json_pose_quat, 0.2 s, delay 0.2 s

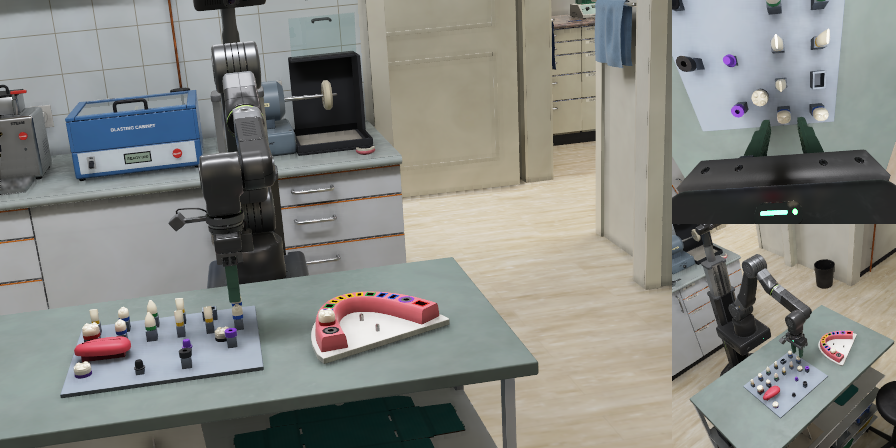R 614 -35 963, 0 0 -100, -100 -4 0, 38. Base. Camera 2191 44 1567, -95 7 -30, 10 99 -8
{"arm": {"position": [0.614, -0.035, 0.963], "rotation": [0.002, 0.720, -0.694, 0.001], "gripper": 0.038}, "base": [0.000, 0.000, 0.000]}

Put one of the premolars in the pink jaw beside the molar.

{"arm": {"position": [0.614, -0.035, 0.960], "rotation": [0.001, 0.718, -0.696, 0.000]}}
